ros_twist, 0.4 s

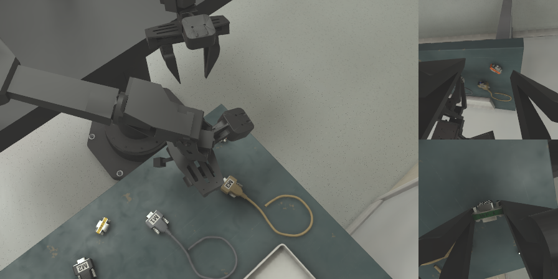R 483 -109 834, -1 0 -100, -98 18 1, 30. L 351 8 895, 44 -24 -87, 41 91 -4, 52. Camera 654 -240 1501, -27 28 -92, 65 76 4

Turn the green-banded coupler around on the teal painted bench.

right_twist: {linear: {x: -0.032, y: 0.026, z: 0.017}, angular: {x: 0.00, y: 0.00, z: -1.32}}
right_gripper: {position: 0.025}
left_twist: {linear: {x: 0.000, y: 0.000, z: 0.000}, angular: {x: 0.00, y: 0.00, z: 0.00}}
left_gripper: {position: 0.052}
